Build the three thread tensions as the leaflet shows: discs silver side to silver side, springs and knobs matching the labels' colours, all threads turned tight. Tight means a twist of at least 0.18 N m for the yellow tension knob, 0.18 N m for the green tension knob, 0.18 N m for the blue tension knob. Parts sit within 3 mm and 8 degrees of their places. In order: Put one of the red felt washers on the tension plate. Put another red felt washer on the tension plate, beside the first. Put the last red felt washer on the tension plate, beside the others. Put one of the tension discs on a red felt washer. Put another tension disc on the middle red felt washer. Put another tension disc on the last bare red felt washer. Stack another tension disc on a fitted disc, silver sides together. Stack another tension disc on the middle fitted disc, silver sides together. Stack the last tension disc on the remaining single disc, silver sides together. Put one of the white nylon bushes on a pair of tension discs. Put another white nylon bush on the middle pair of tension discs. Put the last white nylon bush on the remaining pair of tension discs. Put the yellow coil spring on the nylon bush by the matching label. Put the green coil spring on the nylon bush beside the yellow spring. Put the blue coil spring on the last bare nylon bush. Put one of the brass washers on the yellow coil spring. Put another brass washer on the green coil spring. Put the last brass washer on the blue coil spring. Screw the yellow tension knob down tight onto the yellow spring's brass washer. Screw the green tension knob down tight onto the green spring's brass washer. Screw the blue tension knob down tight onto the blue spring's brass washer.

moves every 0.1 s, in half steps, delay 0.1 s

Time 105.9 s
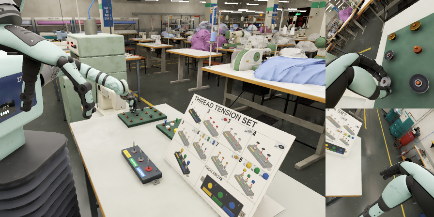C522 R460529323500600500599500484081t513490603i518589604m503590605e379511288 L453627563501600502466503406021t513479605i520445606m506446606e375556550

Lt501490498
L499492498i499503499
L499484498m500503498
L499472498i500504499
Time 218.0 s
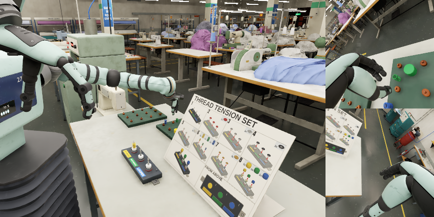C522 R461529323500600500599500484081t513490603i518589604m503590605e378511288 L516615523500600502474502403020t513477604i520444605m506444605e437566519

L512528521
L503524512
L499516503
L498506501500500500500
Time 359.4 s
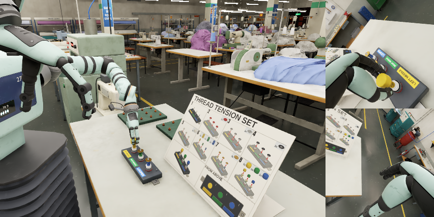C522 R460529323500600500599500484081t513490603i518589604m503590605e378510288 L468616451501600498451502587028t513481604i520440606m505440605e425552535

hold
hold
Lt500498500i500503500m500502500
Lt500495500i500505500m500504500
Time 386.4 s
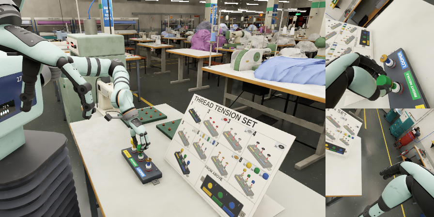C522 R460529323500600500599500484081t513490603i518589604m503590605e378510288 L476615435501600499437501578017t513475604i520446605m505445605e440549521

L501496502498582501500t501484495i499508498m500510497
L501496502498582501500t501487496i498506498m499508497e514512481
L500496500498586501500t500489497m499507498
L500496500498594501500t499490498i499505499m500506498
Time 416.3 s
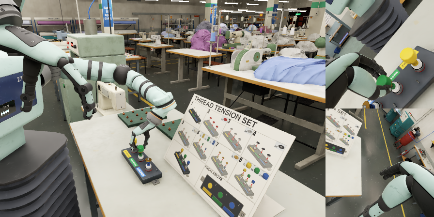C522 R461529323500600500599500484081t513490603i518589604m503590605e378510288 L477615435497600499597503525018t514476604i521446605m505444605e455555490

Li498507498
Lt499481493m499510496
hold
Lt499490497i499503499m500505498
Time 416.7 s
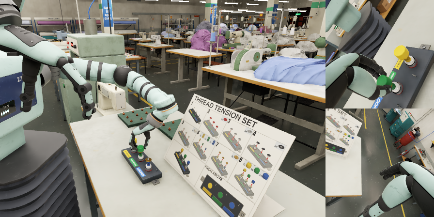C522 R461529323500600500599500484081t513490603i518589604m503590605e378510288 L477615435497600499599503516018t514475604i520446605m505444605e455555489

L497494499500496500500t501500500i501500500m501500500
L497494499500470500500t500501500i500499500m501499500
L497496499500432500500t500501500i500499500m500499500e486500551
L497498502500408500500t500501500i499498500m500498500
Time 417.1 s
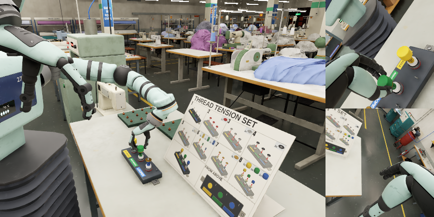C522 R461529323500600500599500484081t513490603i518589604m503590605e378510288 L477615435498600499592502540023t514479605i520444605m506443605e453555494

L498496504500402500500t500501500i500498500m500497500
L498496504499400498500i500498500m500498500
L497498502497400499500
L498498501497400499500e465478565
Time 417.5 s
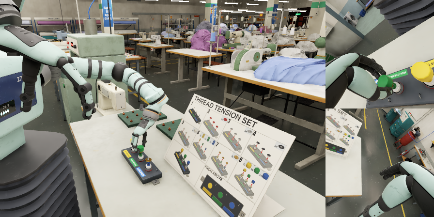C522 R460529323500600500599500484081t513490603i518589604m503590605e378510288 L477615435499600499539502592026t514480605i520442605m506440605e446555512

L498498501500398500500t500501500
L497498502500402500500i500499500
L496498501497412499500t499501500
L494496499497416499500e484516519
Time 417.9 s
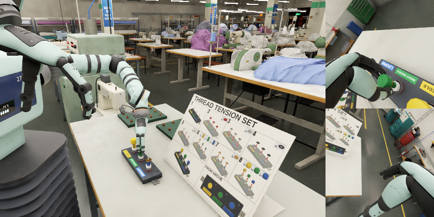C522 R460529323500600500599500484081t513490603i518589604m503590605e378510288 L477615435500600499468501595027t513480605i520441605m506440605e441546520

L494498499499412498500
L498498501499406498500
L500496500501402497500
L500496500501398497500
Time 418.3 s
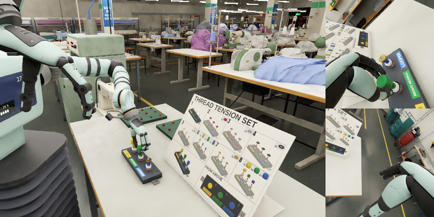C522 R460529323500600500599500484081t513490603i518589604m503590605e378510288 L476615435500600499415501553027t513480605i520441605m506440605e440556519

L502496499501398497500
L500498500503400498500
L498498501503400498500
L497496499503406498500e539502412
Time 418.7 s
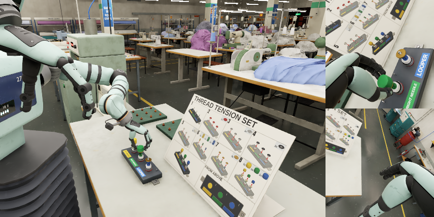C522 R461529323500600500599500484081t513490603i518589604m503590605e378510288 L476615435501600499402501479027t513480605i520441605m506440605e446566505

L499494498503442498500
L500496500503480498500
hold
hold
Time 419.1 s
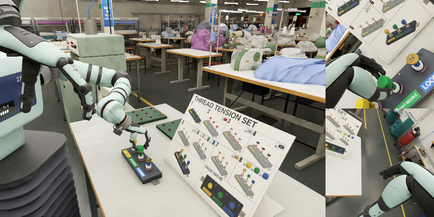C522 R461529322500600500599500484081t513490603i518589604m503590605e378510288 L477615435502600501411503454027t513480605i520441605m506440605e450564498

hold
L498496501
L498496501500502500500t500495500i500505500m500505500
L498498501500506500500
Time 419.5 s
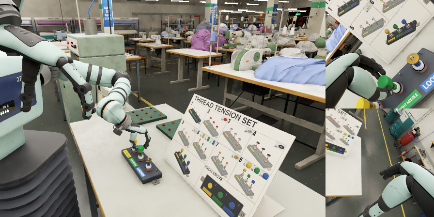C522 R461529323500600500599500484081t513490603i518589604m503590605e378510288 L477615435502600501411503455025t513480605i520442605m506441605e450564498

L497498502500514500500t500498500i500502500m500502500
L497496502500526500500t501490497i499503499m500503498
L498498501500548500500t502478492i498509497m499509496
L499498503500576500500t503470487i498514495m499514494
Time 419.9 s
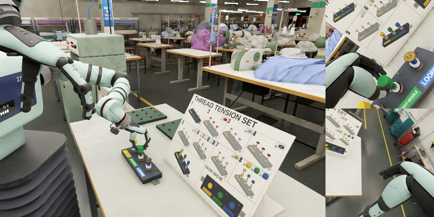C522 R461529323500600500599500484081t513490603i518589604m503590605e378510288 L476615435502600501403502475019t514476604i520444605m505444605e447565503

L499496503500596500500t503470487i498514495m499514494e468472580
L499496503497602499500t502470486i498514495m500514494
L499496503497604499500t501471487
L499496503498604501500t500473488i499512496m500513495
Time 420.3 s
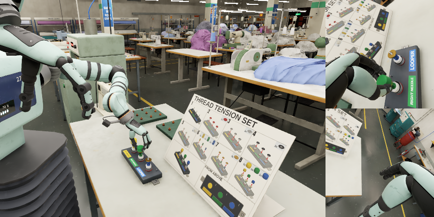C522 R460529323500600500599500484081t513490603i518589604m503590605e378510288 L476615435502600500412502548017t515475604i519445604m505445604e441558518

L499496503498600501500t499475489i499511496m500512495
L498496501498592501500t498478491i499510497m500511496
L501496502498586501500t497480492i498508497m501510496
L503496501498584501500t498482493i498508498m501509496e513500484
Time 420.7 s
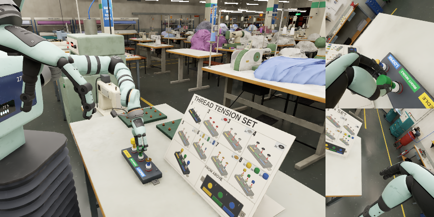C522 R461529323500600500599500484081t513490603i518589604m503590605e378510288 L476615435501600499466501594017t514475604i520445604m504444605e441548521

L503496501498586501500t497483494i499507498m501509497
L500496500498594501500
L500496500498600501500t497481493i499509497m500510496
L499496498498602501500
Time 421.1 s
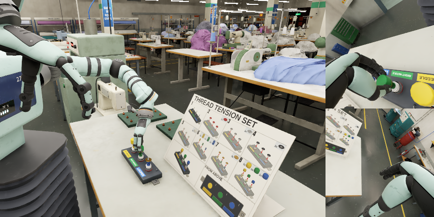C522 R461529323500600500599500484081t513490603i518589604m503590605e378510288 L476615435500600498534502594018t513475604i521445605m506443605e445554513

L499494498499602503500
L499494498501602502500t500478491i498509497m499512495
L498494497502600499500t500477491
L498494497502568499500i498510497
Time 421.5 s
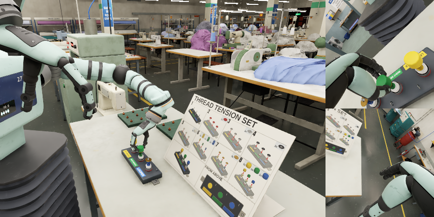C522 R461529323500600500599500484081t513490603i518589604m503590605e378510288 L477615435498600498590503544017t512475604i520446604m505443605e453556496

L496494498501528502500t501476490m500513495
hold
hold
Lt500480493i498508498m500510496
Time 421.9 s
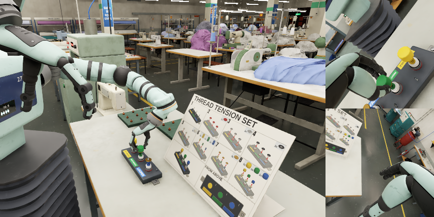C522 R461529323500600500599500484081t513490603i518589604m503590605e378510288 L477615435497600499594503533018t513475604i520446605m505444605e454556493

L496494498t500492498i499503499m500504499
Lt500501500i500499500m499500500
Lm500499500
Lt500501500i500498500m500498500
Lt499501500i500498500m500497500
Lm500498500
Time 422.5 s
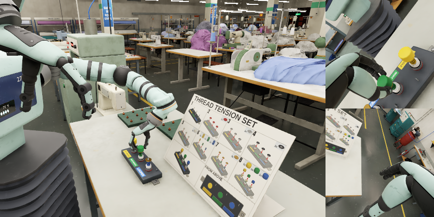C522 R460529323500600500599500484081t513490603i518589604m503590605e378510288 L477615435497600499594503533023t513478604i520444605m505442605e454556493

Lt499500499m500501500
Lm500501500
L498498501499498498500i500501500
L498498501499490498500
L497498502500456500500e491498533
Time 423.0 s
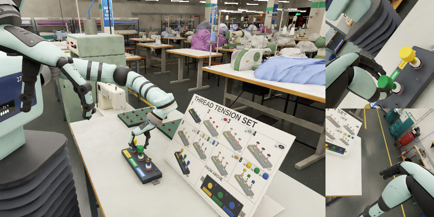C522 R461529323500600500599500484081t513490603i518589604m503590605e378510288 L477615435498600499594503535024t513479604i520443605m505442605e453556493

L497498502500416500500
L498498504500396500500
L499496506500392500500
L498496504499390498500t501498500
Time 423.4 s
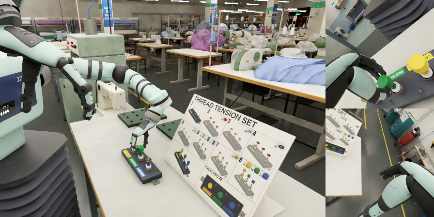C522 R461529323500600500599500484081t513490603i518589604m503590605e378510288 L477615435499600499556502583024t512480604i520443605m505442605e447556510

L499498503499390498500t501499500e465468565
L499500503497398499500
L497498502497406499500
L496496501497426499500i500501499e486494519
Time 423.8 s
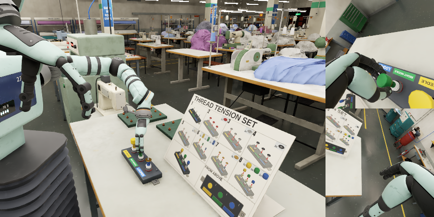C522 R460529323500600500599500484081t513490603i518589604m503590605e378510288 L477616435500600499480501598024t513478603i521442605m505442605e441548520

L497494499496462498500
hold
L498498501500498500500
Li499501500
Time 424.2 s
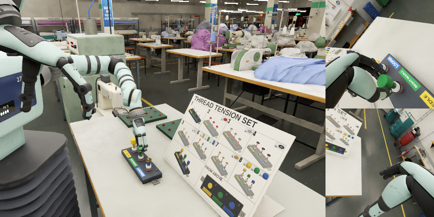C522 R461529323500600500599500484081t513490603i518589604m503590605e378511288 L477615435501600498456502590024t513478604i521442604m505441605e440549522

hold
Lt500498501i499498501m501504500
Li500497501
Lt500497501m500504501
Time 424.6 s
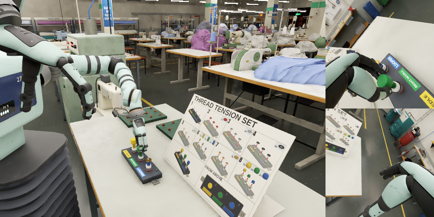C522 R460529323500600500599500484081t513490603i518589604m503590605e378510288 L477615435501600498455502590023t513478604i520441605m505443605e440549522

Lt500497500i500502500m500501500
Lt501486496i499508498m500506497
Lt502477491i499512497m500511495
Lt502479492
Lt502477490i499511497m499512495
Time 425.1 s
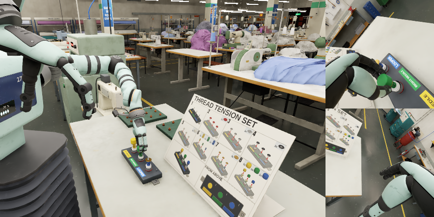C522 R461529323500600500599500484081t513490603i518589604m503590605e378511288 L477616435501600498455502589019t513475604i520443605m506444605e440549522

Li498511497
hold
L497496499500508500500t503474489i498513496m500513494
L497496499500526500500t504471486i498515495m500514493
L496496501500542500500t503476490i498512497m500512495
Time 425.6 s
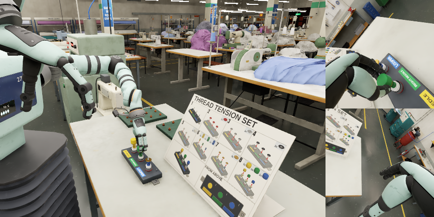C522 R461529323500600500599500484081t513490603i518589604m503590605e378510288 L477616435501600498460502592018t513475604i520443605m505445605e440548521

L496496501500546500500
L494496499500540500500t501473488i498515496m500513494
L494496499500524500500t500470485i498517494m500515493
Lt499468484i498518494
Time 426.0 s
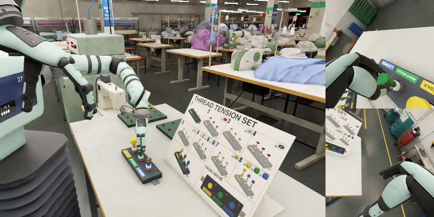C522 R461529323500600500599500484081t513490603i518589604m503590605e378510288 L477616435500600497489503599017t517474604i519442605m504446605e442549520

Lt498469484m501515492
hold
L494496499500506500500
L492496498500520500500
